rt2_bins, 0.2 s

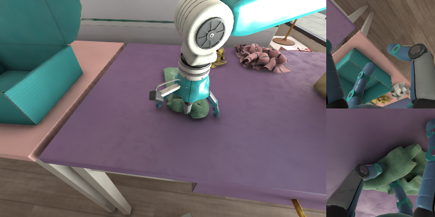R 387 -169 816, 12 -8 -99, 85 -51 15, 3, tips 0 0 122, 78 0 121, 0 16 122, -75 0 122. L 267 266 1102, 1 1 -100, -94 33 -1, 30, tips 0 22 123, 95 0 110, 0 -21 123, -93 0 111. Base. Head -18 45. Camera 153 -25 1086, 67 -22 -71, -31 -95 0

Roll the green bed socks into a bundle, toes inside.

0 128 128 128 128 128 128 255 128 128 128 128 128 128 128 128 128 128 128 128 128 128 128 128 128 128 195 128 128 128 128 128 128 128 128 128 128 128 128 128 128 128 128 128
